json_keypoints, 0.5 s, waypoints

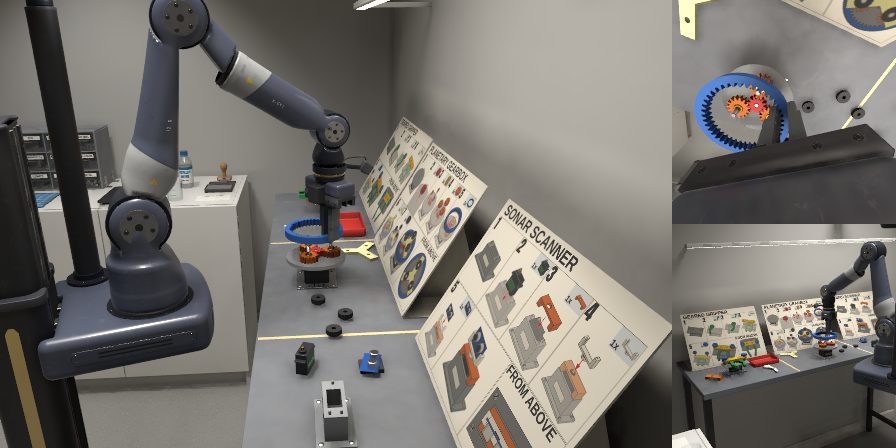R 433 -17 128, -1 0 -100, 33 -95 -1, 13. Base. Camera 71 -1026 529, 33 88 -33, 94 -35 -1
{"arm": {"points": [434.4, -17.3, 247.9, 427.8, -1.1, 128.0, 438.5, -32.3, 127.8]}, "base": [0.0, 0.0, 0.000]}

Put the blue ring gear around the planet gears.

{"arm": {"points": [433.9, -23.7, 221.2, 429.7, -13.8, 101.3, 435.8, -33.1, 101.2]}, "base": [0.1, -0.7, 0.000]}
